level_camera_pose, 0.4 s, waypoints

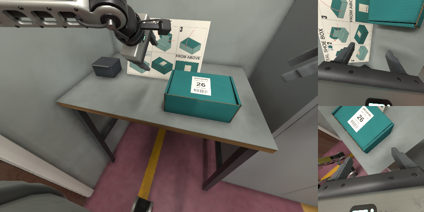R 350 157 297, -42 82 39, 68 0 73, 100. L -30 175 421, 29 71 65, -29 71 -65, 80. Base. Head 17 45. Camera 1213, 0 71 71, 100 0 0
R587539324458582539568500573100 L492544355529571565471571435080 B500500500 E500500

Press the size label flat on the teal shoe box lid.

done
